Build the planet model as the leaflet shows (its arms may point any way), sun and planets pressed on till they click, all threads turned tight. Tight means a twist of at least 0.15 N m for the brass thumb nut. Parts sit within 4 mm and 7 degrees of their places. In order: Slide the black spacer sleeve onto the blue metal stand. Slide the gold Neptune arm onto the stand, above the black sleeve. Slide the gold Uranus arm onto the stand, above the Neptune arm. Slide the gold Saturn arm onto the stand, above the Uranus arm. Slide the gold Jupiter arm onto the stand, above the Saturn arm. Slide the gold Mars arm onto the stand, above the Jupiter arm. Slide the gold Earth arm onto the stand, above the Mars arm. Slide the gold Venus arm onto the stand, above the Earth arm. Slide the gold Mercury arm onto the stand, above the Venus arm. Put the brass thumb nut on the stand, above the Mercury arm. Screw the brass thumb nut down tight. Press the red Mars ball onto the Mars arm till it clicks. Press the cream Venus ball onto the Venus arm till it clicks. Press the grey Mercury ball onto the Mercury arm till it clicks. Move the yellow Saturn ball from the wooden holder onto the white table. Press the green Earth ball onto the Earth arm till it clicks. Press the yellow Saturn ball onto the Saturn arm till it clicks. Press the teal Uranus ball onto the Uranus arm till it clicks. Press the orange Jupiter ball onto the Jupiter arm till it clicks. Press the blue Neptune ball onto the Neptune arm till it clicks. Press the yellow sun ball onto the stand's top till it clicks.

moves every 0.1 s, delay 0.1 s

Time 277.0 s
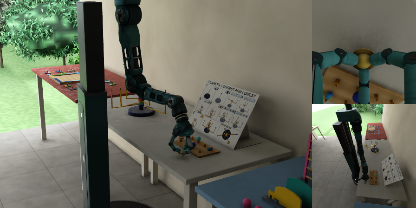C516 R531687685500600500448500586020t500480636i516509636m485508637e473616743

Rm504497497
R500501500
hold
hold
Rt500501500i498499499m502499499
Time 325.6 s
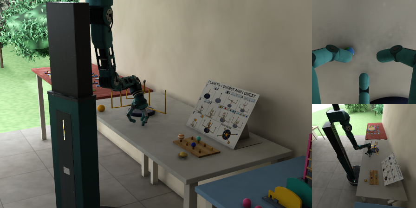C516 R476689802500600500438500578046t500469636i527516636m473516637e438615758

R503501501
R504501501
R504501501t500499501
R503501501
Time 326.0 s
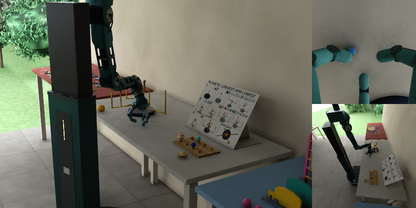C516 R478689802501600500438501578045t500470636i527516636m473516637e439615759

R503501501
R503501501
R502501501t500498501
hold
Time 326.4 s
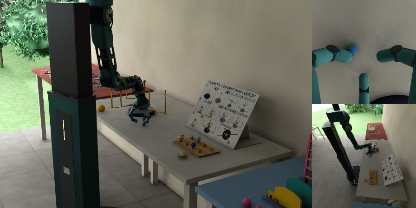C516 R479689803500600500438500578046t500469636i527516636m473516637e439615759

R501500500
R501498500
R501495501t500499501
R500491500t500501500
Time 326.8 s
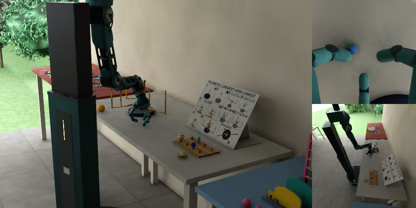C516 R479688803500600500437500578047t500468637i527516636m473516637e439615759

R501488499
R503483495
R506481490
R508488486
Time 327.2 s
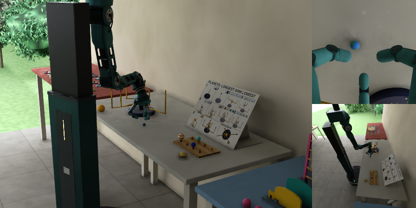C516 R481681800500600500438500578046t500469637i527516636m473516637e439615757

R509496485
R506500490
hold
R501500500
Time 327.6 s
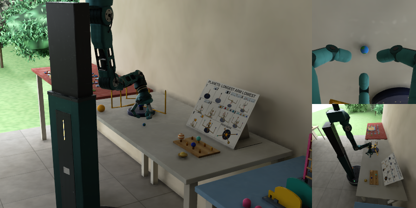C516 R483680796500600500438500578046t500469637i527516636m473516637e438616754

hold
Rt500501500i498499500m503498500
Rt500507500i496498500m505497500
Rt500509500
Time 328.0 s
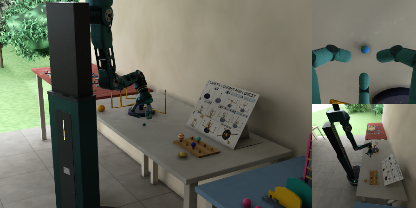C516 R483680796500600500438500578042t500470637i526515636m475514637e438616754

Rt500506500i496498500m505497500
Rt500503500i496498501m504498500
Rt500502500i496498500
Rt500500499i498499499m503498499
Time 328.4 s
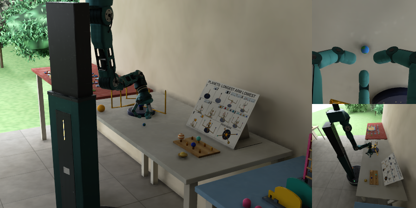C516 R483680796500600500438500578031t500477637i522513637m480512637e438616754

Rt500506496i491495494m510494494
Rt500500499i498499499m502499499
Rt500505497i493496496m507496496
Rt500498502i503502503m495503503
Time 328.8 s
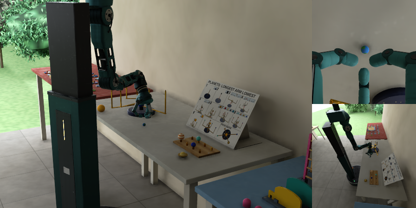C516 R483680796500600500438500578021t500480635i516510634m485508634e438616754

R499500499t500498502
Ri504502503
R500500500
hold
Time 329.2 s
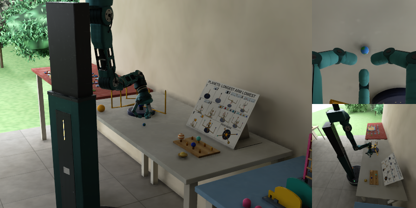C516 R483680796500600500438500578027t500478637i519511636m481511636e438616754

hold
hold
R499510499
R498519499
R498523499500500501500
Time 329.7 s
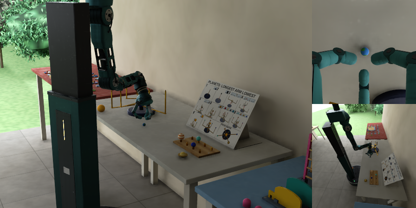C516 R483684796500600500438500578027t500478637i519511636m481511636e438616754

R499522500
R500519500
R500514500
R500508500
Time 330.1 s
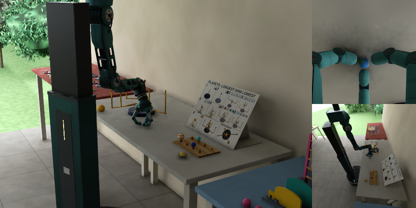C516 R482692796499600500438500578027t500478637i519511636m481511636e439615756

hold
hold
Rt500503500i498499500m502499500
Rt500505500i496498500m504498500
Rt500505500
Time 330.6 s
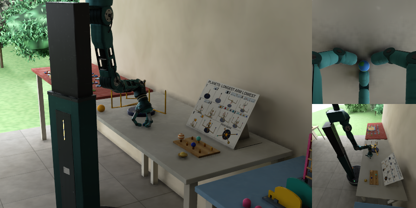C516 R482693796500600500438500578025t500479636i518511636m482510636e439615756

Rt500504500i496498500m504498500
Rt500503500i496498500m504498500
Rt500503500i496498500m504498500
Rt500498500i498499500m499500500
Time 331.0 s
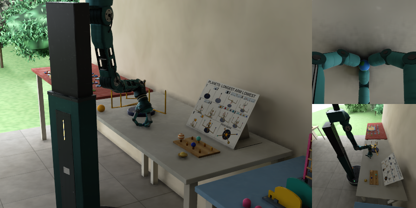C516 R482693796500600500438500578016t500484636i514508636m485508636e439615756

Rt500500499i498499498m502499498
R500499499t500502498i496498497m504498497
R500492500i497498498
R500483501500499499500t500501500i498499499m503498499
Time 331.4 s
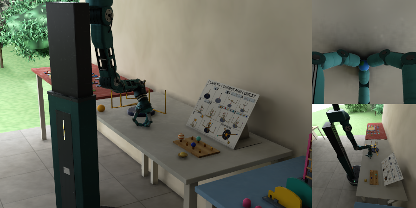C516 R482692796499600500438500578014t500484636i513508636m486508636e439615755

R497472505500496499500m502499499
R493465510500493500500
R487463520500487500500t500501499m503499498
R482464528500481500500t500502498i497499498m503498498
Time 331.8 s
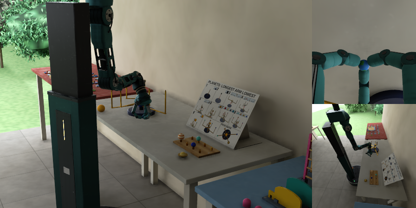C516 R479678800501600500429500571015t500484636i513508636m486508636e437616754

R479467534500478500500m504498498
R477469536500478501500i497498498
R476470536500477501500
R476470536500477500500
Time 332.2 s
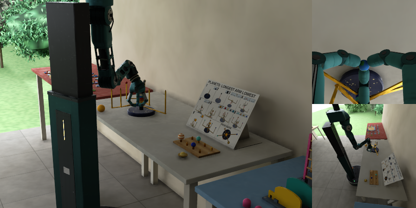C516 R471666813500600500412500548014t500484635i513508636m486508636e436615758

R477470536500477500500
R478470536500478501500
R483470538500480501500
R489469540501482500500
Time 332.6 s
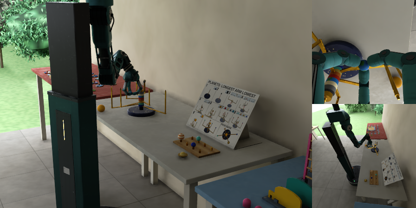C516 R462653829500600500401500516014t500484635i513508636m486508636e435613768

R497469541501484500500
R504469541500487501500
R508470542500488501500
R509470542500489500500
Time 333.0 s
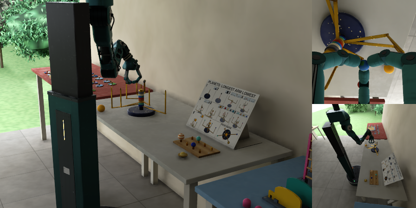C516 R462639847500600500400500494014t500484635i513508636m486508636e436606783

R510469542501490500500
R510471541501490500500
R510479543501490500500
R509490543501491500500
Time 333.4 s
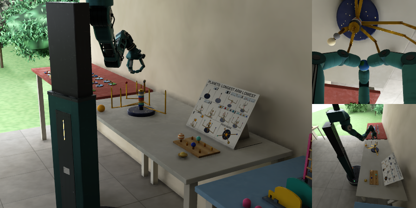C516 R467626867500600500403500476014t500484635i513508636m486508636e440592802

R507510532501494500500
R504527519501495500500
R502530508
R501522503501498500500
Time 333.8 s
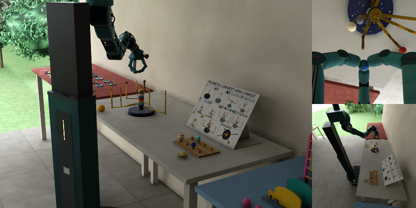C516 R469634877500600499405500469014t500484635i513508636m486508636e442586808

R500512500
hold
hold
hold
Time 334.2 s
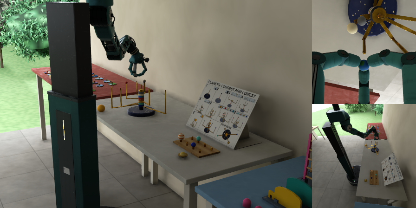C516 R469637877500600500405500467014t500484635i513508636m486508636e442586807

R500508499501500499500t500501500m504498497
R500516498
R500516498
R501512499t500502499m504499498
